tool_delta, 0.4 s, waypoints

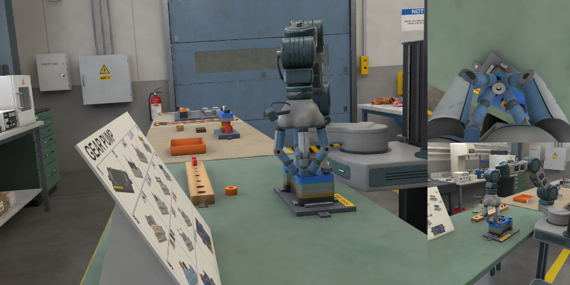R 191 225 963, 1 100 0, 8 0 100, 21, tips 0 -19 157, 19 0 158, 0 21 158, -21 0 158. Base. Camera 1177, -1 16 99, 100 6 0

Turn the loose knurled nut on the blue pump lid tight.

R500500500500500500516t500492500i509500499m500508499r493500499 B500500500
